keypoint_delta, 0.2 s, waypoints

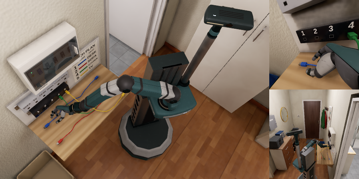R -391 1330 479, -53 59 -61, -75 0 66, 21, tips 16 22 124, 16 71 126, 6 44 74. Base. Camera 1373, 9 87 48, 99 -11 0

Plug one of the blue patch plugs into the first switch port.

R471513487504500496497500501t500499500i500500500m500500500 B500500500
